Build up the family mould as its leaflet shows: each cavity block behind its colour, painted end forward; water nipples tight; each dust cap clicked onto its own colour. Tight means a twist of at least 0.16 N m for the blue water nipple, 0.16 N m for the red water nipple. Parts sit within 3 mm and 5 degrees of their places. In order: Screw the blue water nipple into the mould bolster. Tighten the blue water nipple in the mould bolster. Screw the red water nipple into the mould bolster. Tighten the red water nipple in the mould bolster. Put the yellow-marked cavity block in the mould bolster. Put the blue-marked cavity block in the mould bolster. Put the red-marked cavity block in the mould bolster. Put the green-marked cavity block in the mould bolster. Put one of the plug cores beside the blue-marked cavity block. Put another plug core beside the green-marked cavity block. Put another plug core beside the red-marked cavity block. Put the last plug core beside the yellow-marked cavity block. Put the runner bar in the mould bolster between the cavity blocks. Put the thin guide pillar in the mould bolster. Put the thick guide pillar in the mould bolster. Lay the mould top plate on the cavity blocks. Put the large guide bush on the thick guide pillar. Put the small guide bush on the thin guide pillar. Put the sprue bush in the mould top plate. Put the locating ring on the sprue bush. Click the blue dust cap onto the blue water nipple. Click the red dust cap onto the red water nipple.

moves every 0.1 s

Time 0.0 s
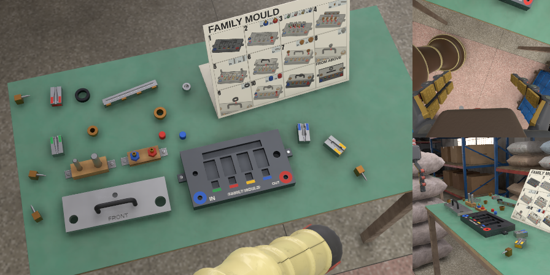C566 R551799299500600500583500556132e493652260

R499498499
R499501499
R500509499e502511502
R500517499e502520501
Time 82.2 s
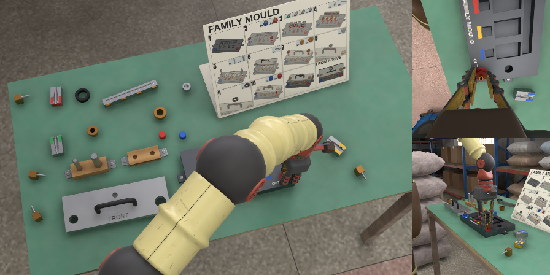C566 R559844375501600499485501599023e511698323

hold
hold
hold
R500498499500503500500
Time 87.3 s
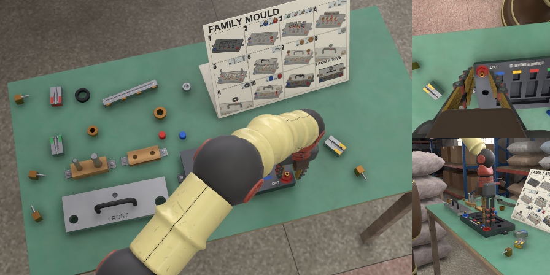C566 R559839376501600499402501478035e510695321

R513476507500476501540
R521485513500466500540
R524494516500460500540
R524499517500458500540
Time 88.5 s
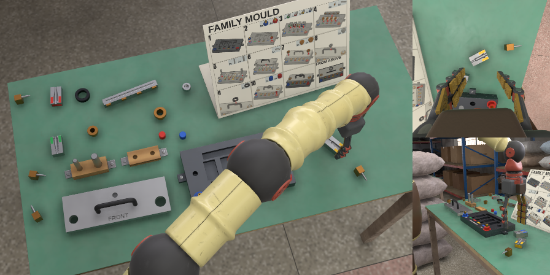C566 R590834397499600500543500410078e524716329

R521508513501465499500
R514513508500476499500
R507515504501487499500
R502510500
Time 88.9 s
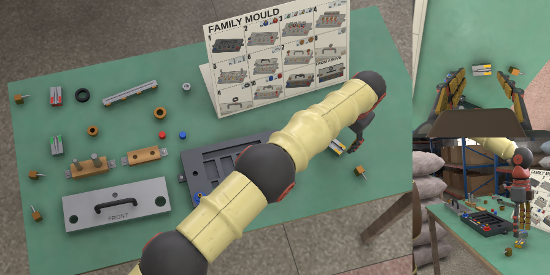C566 R596841400500600500569500428078e527728332

Re504508504
hold
R499498498500500500500
hold
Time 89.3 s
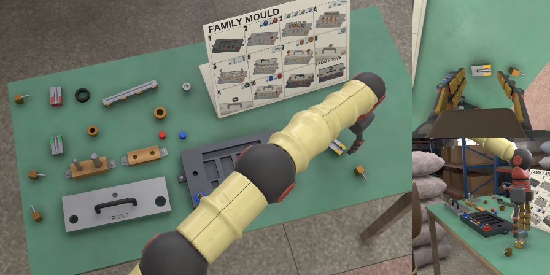C566 R596841400500600500569500428078e528728332

hold
hold
hold
R499497498
R499497498
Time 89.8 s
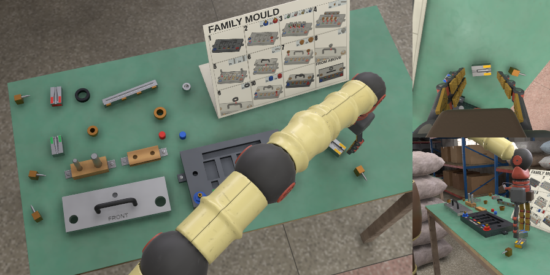C566 R596841400500600500569500428078e528728332

hold
hold
R500507498500498500500
R501516499500496500500
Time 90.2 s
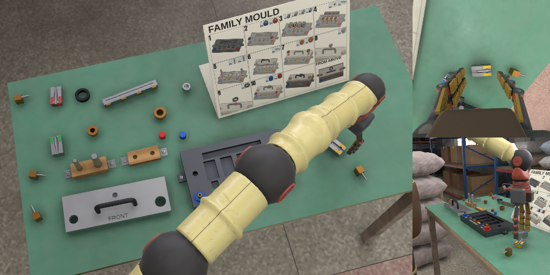C566 R596843400500600500570500429078e528728332

R501521499
R501517499
R499509498
hold
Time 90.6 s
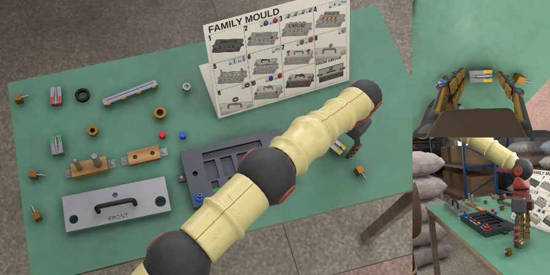C566 R596850400500600500572500430078e529735333

R499497498
R499498498500500500468
hold
hold
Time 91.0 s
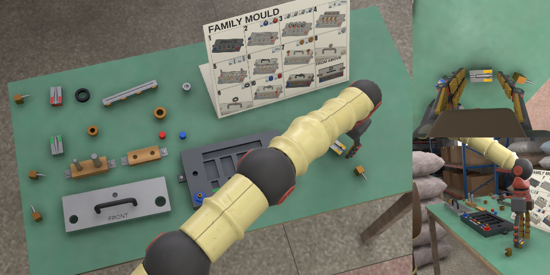C566 R596850400500600500572500430076e529735333

hold
hold
hold
hold
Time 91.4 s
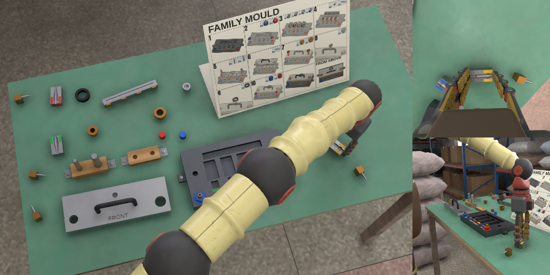C566 R596850400500600500572500430055e529735333

hold
hold
hold
hold
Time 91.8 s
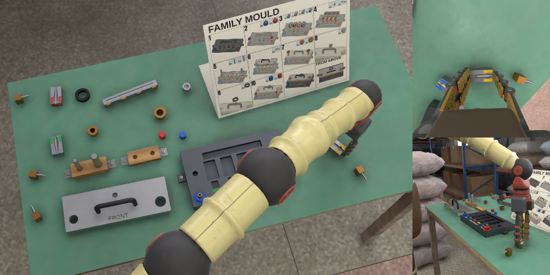C566 R596850400500600500572500430055e529735333

hold
R498486498
R494474497501501500500
R479463495501505499500
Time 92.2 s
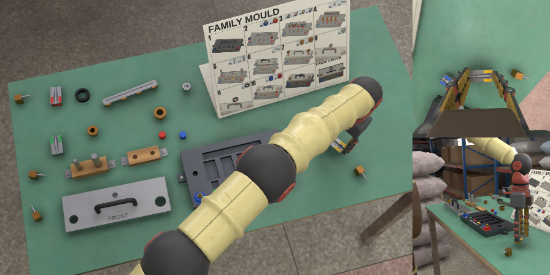C566 R595845400500600500571500430055e528729332

R461463490500510500500
R447472487499512500500
R441484486499514501500
R439494486499515501500
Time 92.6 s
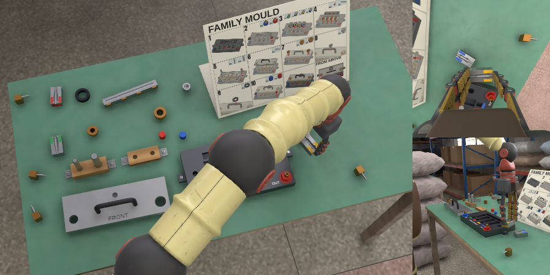C566 R575835396501600501558500418055e516706329

R440496487499515501500
R440497486499514501500
R440498485499514501500
R441498486499514501500
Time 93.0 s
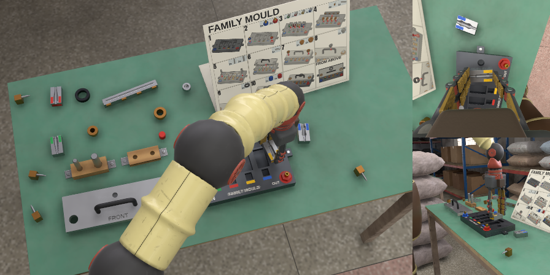C566 R545835390501600500536499407055e502694327

R446500487499513501500
R462505490499510501500
R478510494500506501500
R491507497
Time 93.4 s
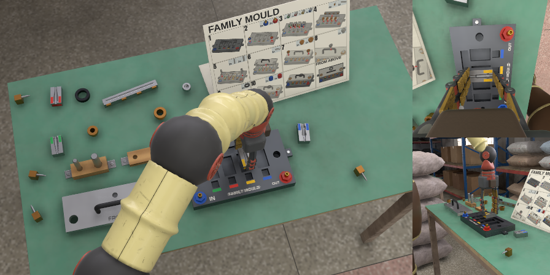C566 R531838387501600499524499403055e495690327

R498502498
hold
R500496499500500500500
hold
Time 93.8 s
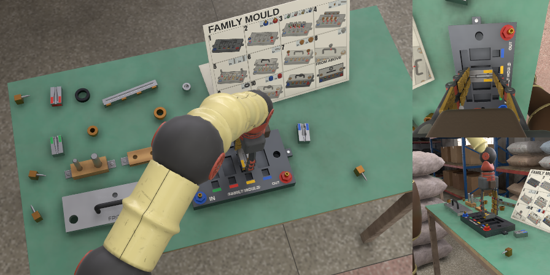C566 R531838387500600499524499403055e495690328

R499498499
R500503499
R500507499
R500508499
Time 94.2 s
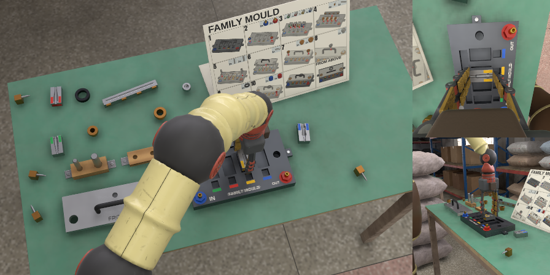C566 R531841387500600499524499403055e495692328

R500507499501500500500
R500506499
R499507498
R499504499
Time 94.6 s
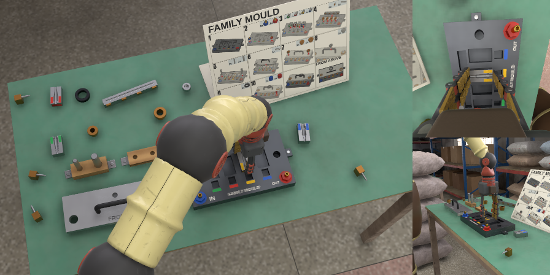C566 R531845387500600499524499403055e496694330

hold
hold
R500499499500500500511
hold
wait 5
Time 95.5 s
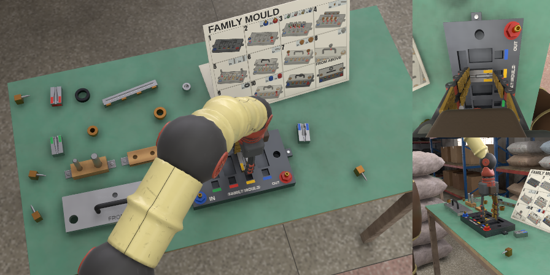C566 R531845387500600500524500403055e496695330

hold
hold
R499497498
hold
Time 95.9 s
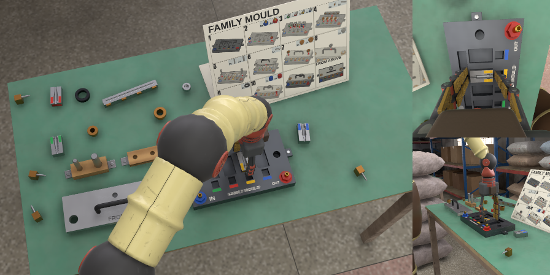C566 R531845387500600499524499403066e496695330

hold
hold
R500499499
hold
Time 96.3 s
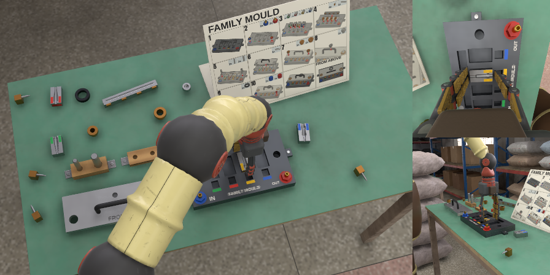C566 R531845387500600499524499403066e496695330

hold
hold
R501488499500500500511
R505479501500501500500
R519478510500503500500
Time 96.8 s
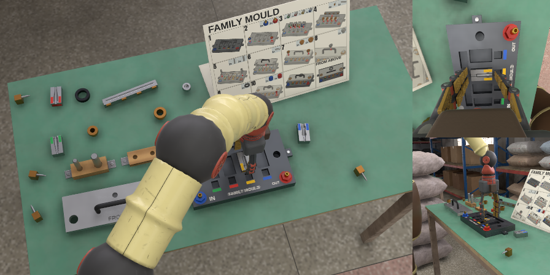C566 R532841387500600499524499403067e496692329

R535485518500505500500
R546492525500507500500
R549497527501507500500
R549498527501507500500
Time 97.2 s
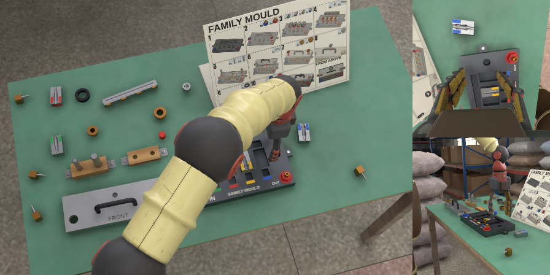C566 R550838397500600499515499401077e504700332

R548498525501507500500
R546499524501507499500
R542501522501506499500
R529505516501504499500
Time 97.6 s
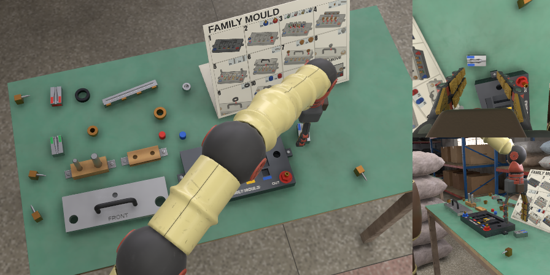C566 R570838408499600499505499400077e514715337

R516509508501503499500
R506506502
hold
hold
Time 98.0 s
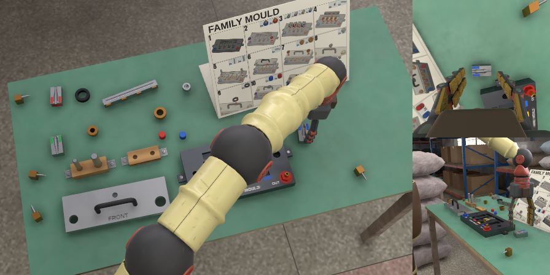C566 R575841411499600500502500400077e517721338

hold
hold
hold
R499499499
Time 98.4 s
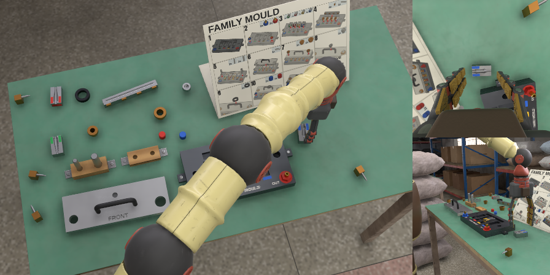C566 R574841411500600500502500400077e517721338

R499499499
hold
hold
hold
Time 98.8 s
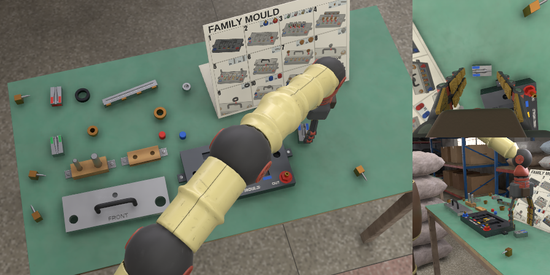C566 R574841411500600500502500400077e517721338

R500506497
R501515497
R501519497
R500514499
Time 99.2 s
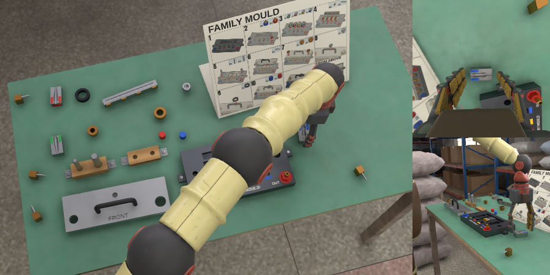C566 R575848410500600500502500400077e518725339

R499507498
hold
hold
R500498499500500500468
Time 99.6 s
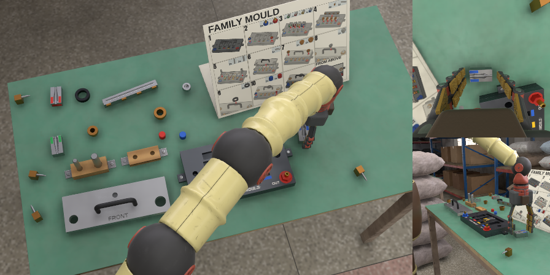C566 R575849410500600500502500400077e518726339

hold
hold
R499498498
hold
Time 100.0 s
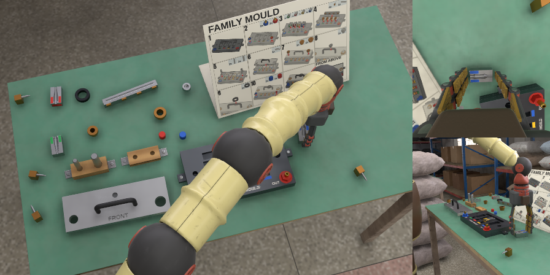C566 R575850410500600500502500400063e518727339

hold
hold
hold
hold
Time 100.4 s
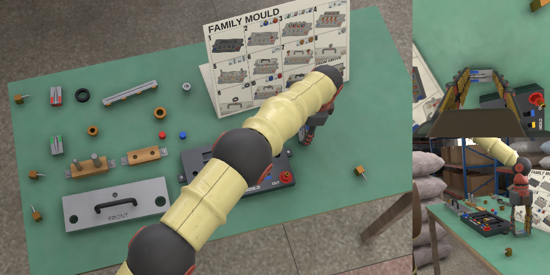C566 R575850410500600500502500400055e518727339

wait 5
R500497498
hold
hold
hold
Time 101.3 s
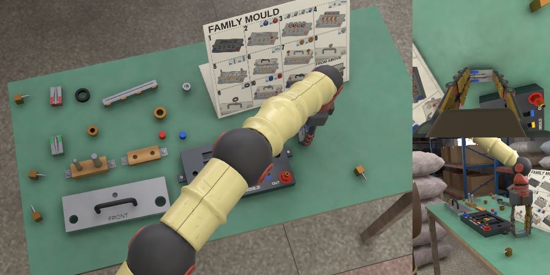C566 R575850410500600500502500400055e518727339

R499485498500499500500
R497473498500495500500
R494465496501481500500
R488469491500467500500
